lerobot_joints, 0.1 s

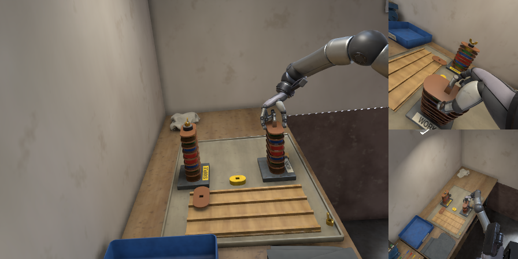R joints 136 31 -65 74 77 -76 -74, 411 -531 182, 10 43 -90, 97 -24 -1, 35, tips 13 6 105, 13 70 105, 5 38 54, -8 36 48. Torso joints 735. Base. Camera 838 439 622, -15 -91 -38, -97 20 -11
{"j1.pos": 135.8, "j2.pos": 30.8, "j3.pos": -64.9, "j4.pos": 74.1, "j5.pos": 77.0, "j6.pos": -76.4, "j7.pos": -73.7, "grip.pos": 44, "thumb_x.pos": 13.1, "thumb_y.pos": 6.0, "thumb_z.pos": 104.8, "index_x.pos": 12.9, "index_y.pos": 70.5, "index_z.pos": 105.2, "middle_x.pos": 5.2, "middle_y.pos": 37.6, "middle_z.pos": 53.9, "ring_x.pos": -8.3, "ring_y.pos": 35.8, "ring_z.pos": 47.8, "t1.pos": 735.4, "forward.pos": 0.0, "left.pos": 0.0, "turn_left.pos": 0.0}

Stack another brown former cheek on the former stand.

{"j1.pos": 137.5, "j2.pos": 30.4, "j3.pos": -66.7, "j4.pos": 71.6, "j5.pos": 75.2, "j6.pos": -79.1, "j7.pos": -71.1, "grip.pos": 48, "thumb_x.pos": 13.1, "thumb_y.pos": 3.6, "thumb_z.pos": 104.8, "index_x.pos": 12.9, "index_y.pos": 73.6, "index_z.pos": 105.2, "middle_x.pos": 5.2, "middle_y.pos": 37.7, "middle_z.pos": 53.8, "ring_x.pos": -8.3, "ring_y.pos": 35.8, "ring_z.pos": 47.8, "t1.pos": 735.4, "forward.pos": 0.0, "left.pos": 0.0, "turn_left.pos": 0.0}
